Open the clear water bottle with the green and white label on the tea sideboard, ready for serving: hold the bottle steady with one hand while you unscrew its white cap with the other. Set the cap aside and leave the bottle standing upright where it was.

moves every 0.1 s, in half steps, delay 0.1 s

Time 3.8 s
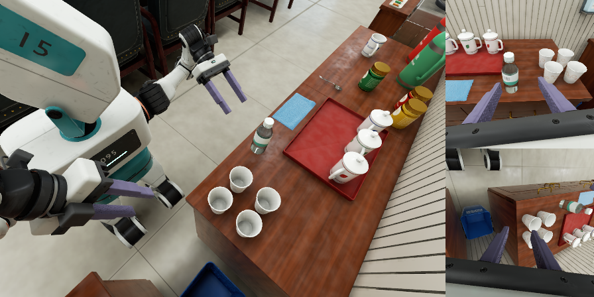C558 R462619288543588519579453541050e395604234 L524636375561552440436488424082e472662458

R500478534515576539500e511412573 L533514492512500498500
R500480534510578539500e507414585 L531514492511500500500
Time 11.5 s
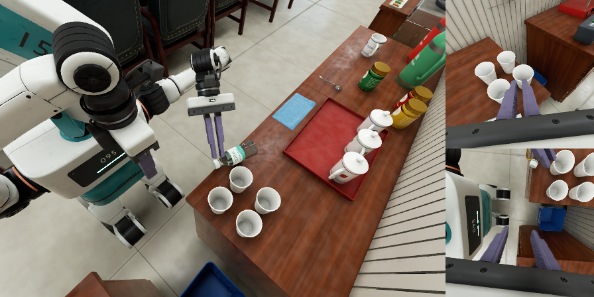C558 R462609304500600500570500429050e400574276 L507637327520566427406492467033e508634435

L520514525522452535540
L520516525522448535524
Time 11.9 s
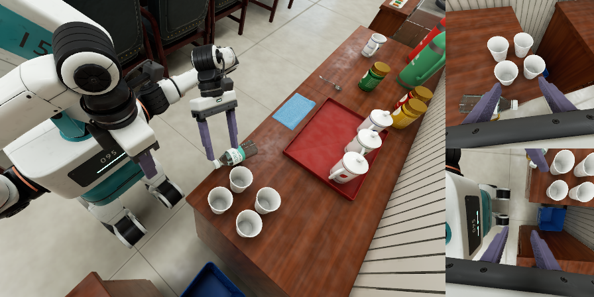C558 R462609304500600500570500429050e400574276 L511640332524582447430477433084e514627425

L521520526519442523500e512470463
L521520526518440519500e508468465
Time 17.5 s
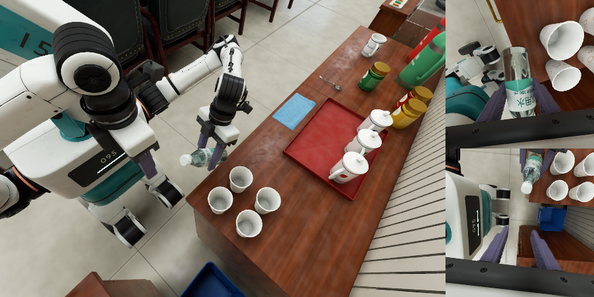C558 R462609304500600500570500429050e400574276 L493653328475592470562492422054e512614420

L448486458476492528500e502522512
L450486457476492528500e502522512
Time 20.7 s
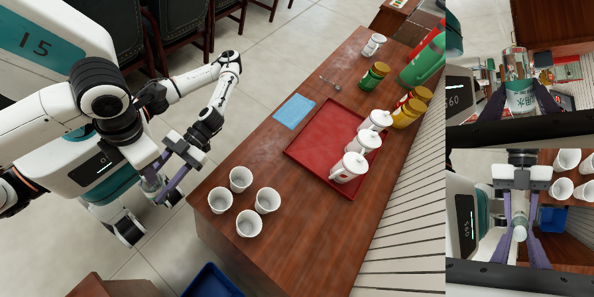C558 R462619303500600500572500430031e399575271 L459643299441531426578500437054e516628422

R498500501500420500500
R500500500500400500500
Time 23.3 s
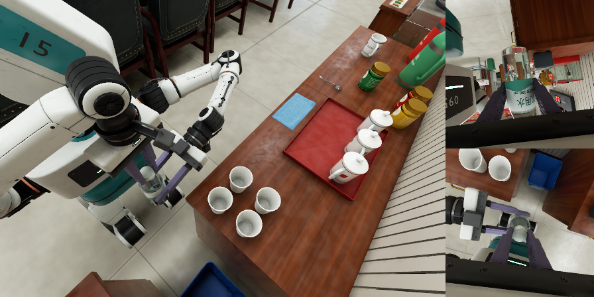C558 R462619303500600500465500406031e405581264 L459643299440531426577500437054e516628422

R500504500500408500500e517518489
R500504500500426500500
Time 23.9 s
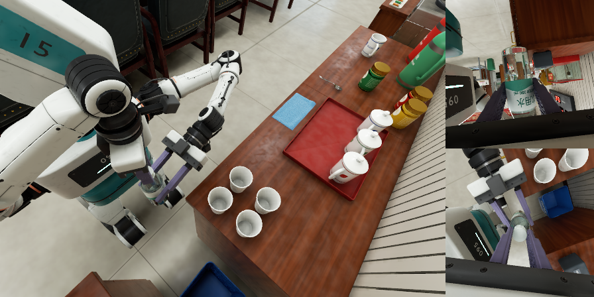C558 R462618303500600501530501405031e408584263 L459642299440531426578500437054e516628422

R499488503
R498496501
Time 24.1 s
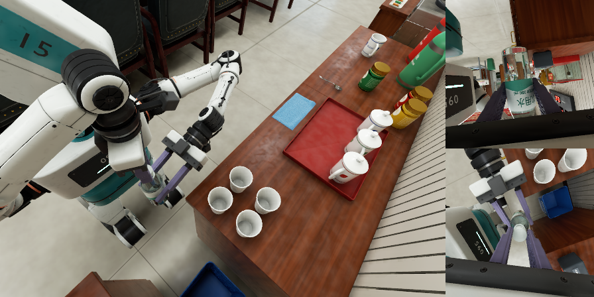C558 R462616303500600500530500405031e408584264 L459642299440531426577500437054e516629422

hold
hold
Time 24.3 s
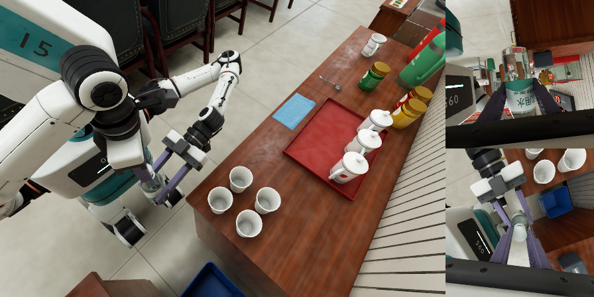C558 R462615303500600500530500404031e408583265 L459643299440531426577500437054e516629422

R502486499e490484514
R502472499e483474528 L503500503
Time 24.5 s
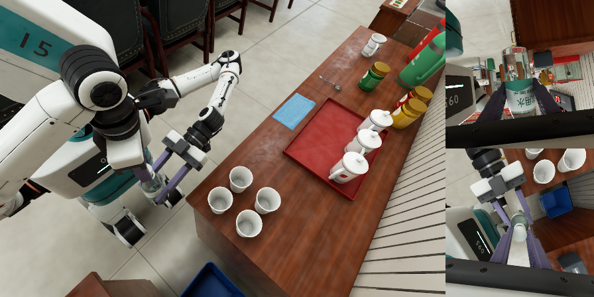C558 R462615303500600500530500404031e407582266 L459643299440531426577500437054e516628422

R501480502e487482522 L516500515500494500500
R500494500 L537500529500486500500
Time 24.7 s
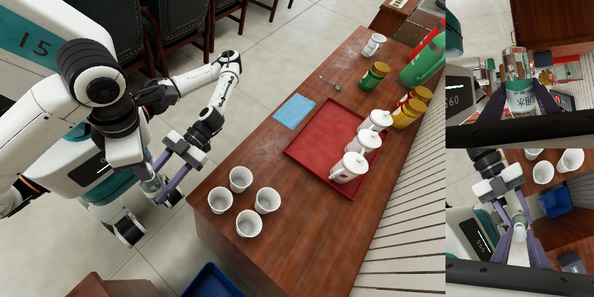C558 R462612303500600500530500404031e406580268 L460643300440531426578500437054e515630424

L557500545500480500500
R500502500 L572500556500476500500
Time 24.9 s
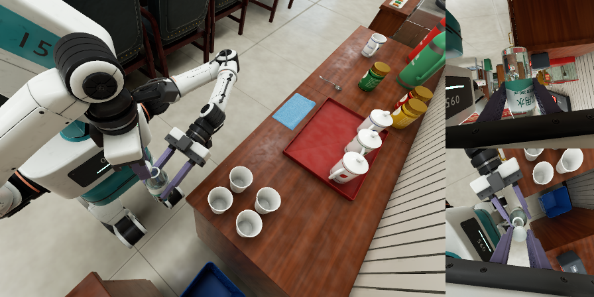C558 R462612303500600500530500404031e406580269 L465643304445531422582500443054e510634433

R510516505499506498500 L581500561500472500500
R522534507500514496500 L584500564500470500500
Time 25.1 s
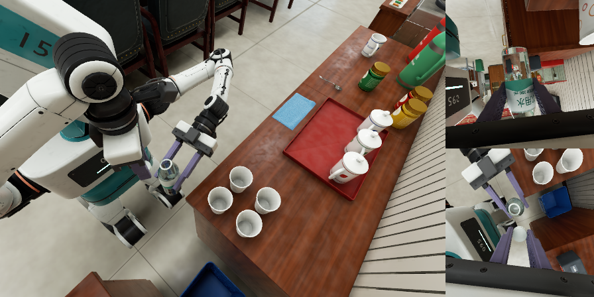C558 R463612303500600500529500404031e406580268 L473643311454531417587500451054e503641442

R531552510500524494500 L585500566500470500500
R539564513500530494500 L587502566500470500500e428560547
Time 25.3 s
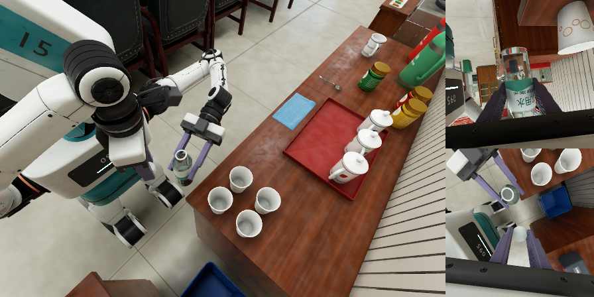C558 R466617304502600500522500402031e407581267 L483643318464531412592500462054e494648449

R546572515501532491500 L589502565500470500500
R551576515500534489500e511508500 L591502566500470500500
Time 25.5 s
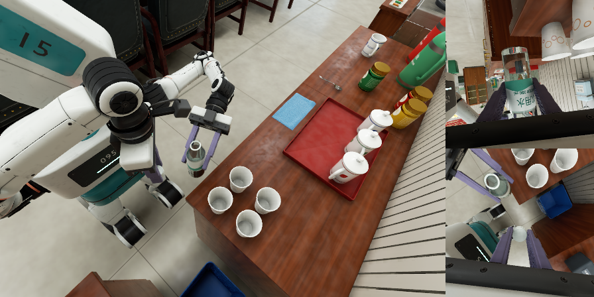C558 R470625306505600499510499401031e409583267 L493644325474531408596500473054e486654453

R549576516500534489500e515506507 L591504564500470500500
R549576516500534489500e521508509 L594506561500470500500
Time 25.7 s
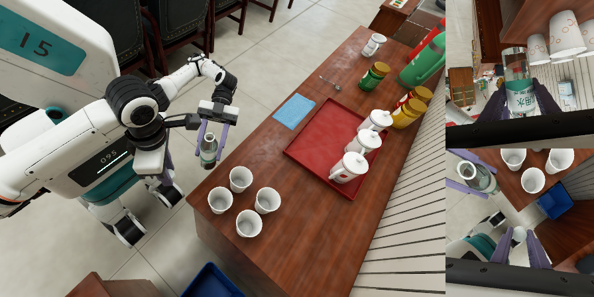C558 R476633307508600498496499400031e410583268 L503644333485531406599500484054e480658456

R548578514501534491500e524510512 L598510557500470500500
R546578515501532491500 L599512552500470500500
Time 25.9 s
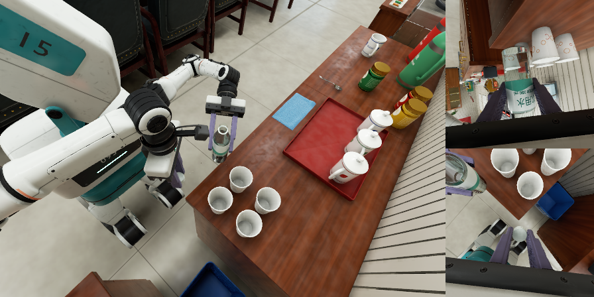C558 R483644309512599497480499402031e413584269 L516645341499531405600500499054e475660457

R540578510499526492500 L600514550500470500500
R533578507500520494500 L601514547500470500500
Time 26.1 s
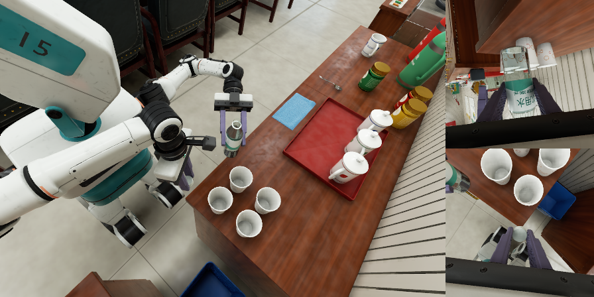C558 R487651310514599495471500404031e416586271 L524647345507531405600500507054e473660458

R524574502500512496500 L601516547500470500500e494500502
R518570497 L596520545500472500500e498500501
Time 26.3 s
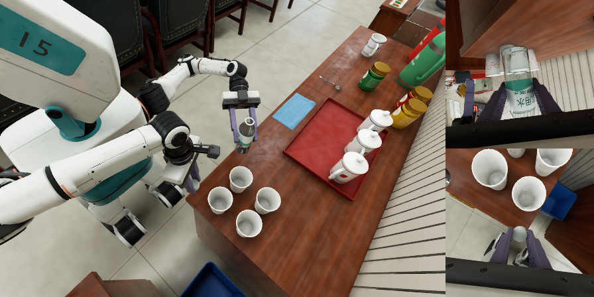C558 R490660311515599494465500406031e419589271 L536648350517531406598500518054e472660458

R512564498 L571534531500480500500e494502502
R509558496 L543550518500486500500e491508499
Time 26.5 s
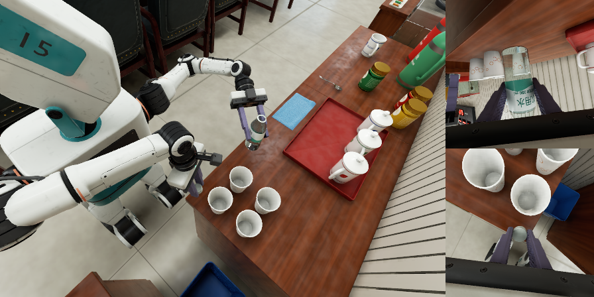C558 R492669311516599494464500407031e422591271 L547653356527531409596501529054e472660458

R507548497 L521548509
R506534498499502498500 L503534503
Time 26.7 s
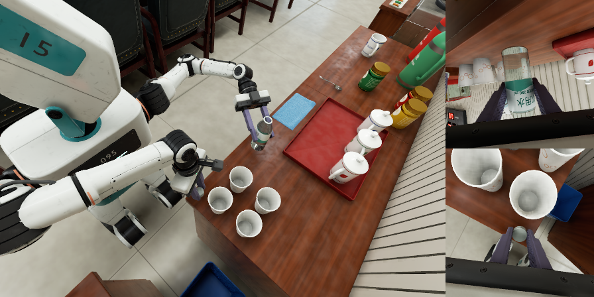C558 R493674310516599494464500407031e423593270 L549658357530531410595501532054e471662458

R502518499 L498518501
R500504500500500500500
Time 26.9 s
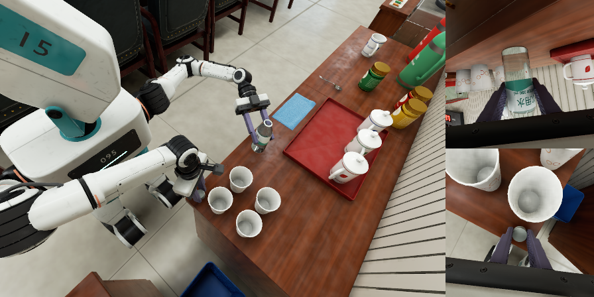C558 R493677310516598494463500407031e424594270 L550661357530530410595501532054e470662458

R500500500
hold
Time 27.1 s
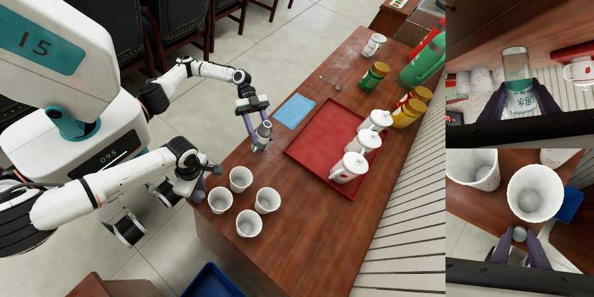C558 R493677310516599494464500407031e424594270 L550661357530531410595500532054e470662458

R500500500500500500516 L499500498500500500531
hold
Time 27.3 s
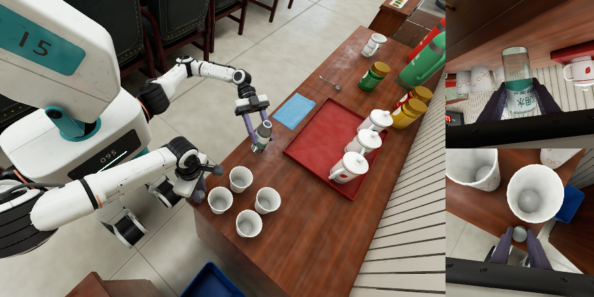C558 R493677310516599494464500407031e424594270 L550661357530531410595500532054e470662458

hold
hold
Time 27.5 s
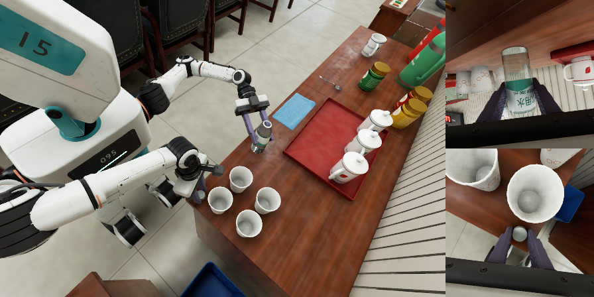C558 R493677310516599494464500407047e424594270 L550661357531531410595500532069e470662458

hold
hold
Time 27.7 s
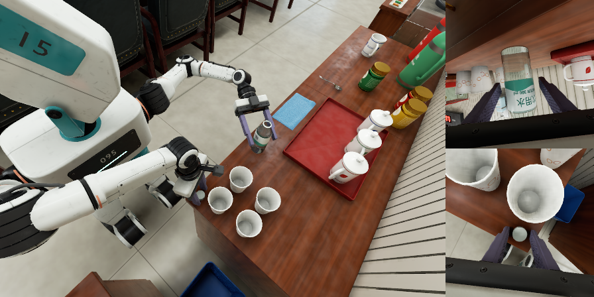C558 R493677310516599494464500407047e424594270 L550661357530531410595500532085e470662458

R500496500 L500500504
R496478501e489486504 L494494519
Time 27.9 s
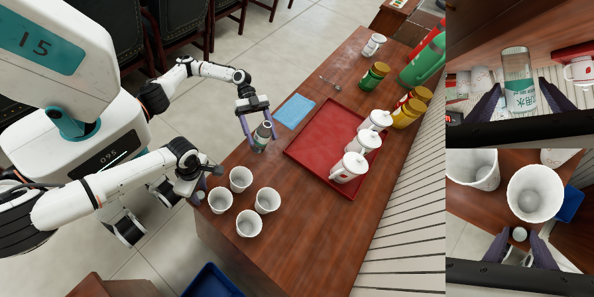C558 R493677310516599494464500407047e424594270 L549661357530531410595500532085e470662458

R492456501501500497500 L487486535
R484436504500500494500 L482478549
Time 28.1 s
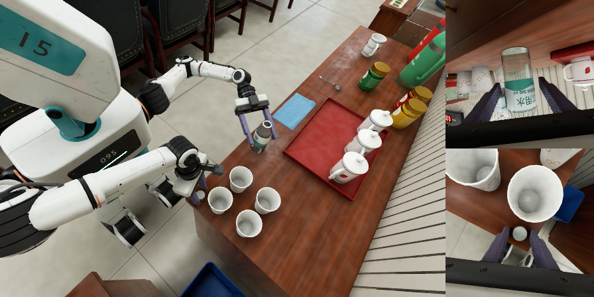C558 R493674310516598494464501407047e422591270 L549660360530531410595500532085e467663459

R480426503500500489500 L481474556
R476422505503500484500 L479468563
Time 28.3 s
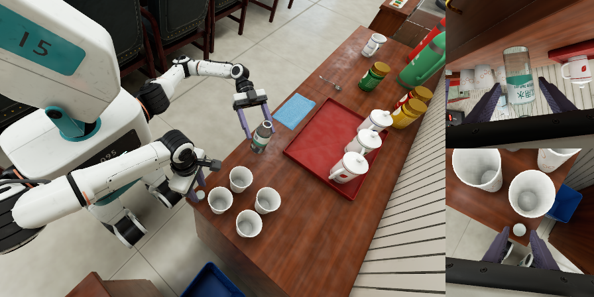C558 R491666311520598494464502407047e417588269 L547657366531531410595500532085e463665459

R475424501504500481500e439460485 L479464563
R479438501501500485500 L478460562
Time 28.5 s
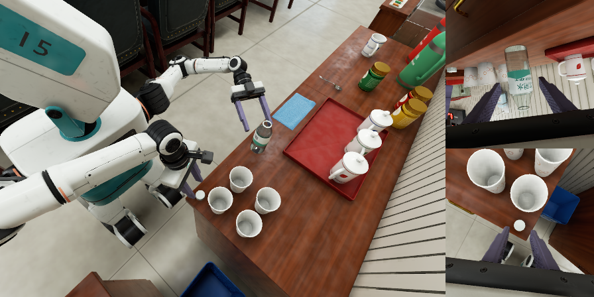C558 R488658311526596495464505407047e410583267 L544654373531531410595500532085e460666459

R484458504501500491500 L481460556
R492482501500500496500 L487468544
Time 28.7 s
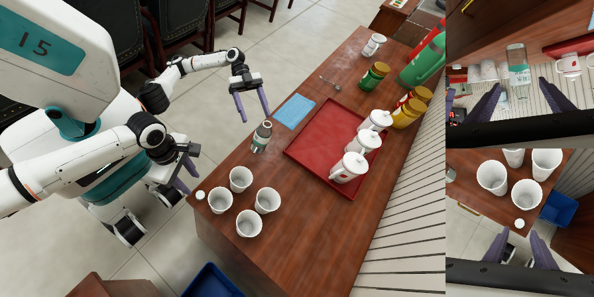C558 R486651311532595495464507407047e406581267 L542649380531531410595500532085e459666460

L491478527
R500500500 L494490513
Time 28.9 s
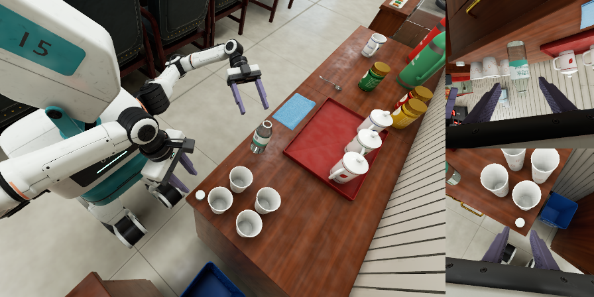C558 R485650311533594496464508407047e405580266 L540646384531531410595500532085e458665460

L500498504
hold
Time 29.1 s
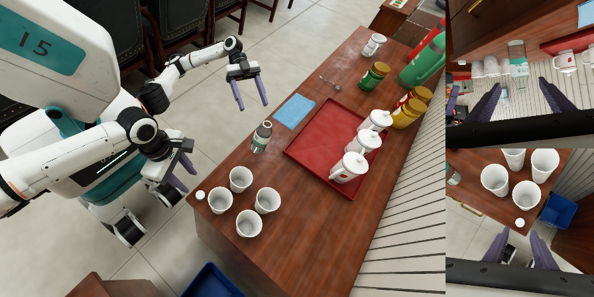C558 R485650311533594496464508407047e405580266 L540645385531531410595500532085e458665460

hold
hold
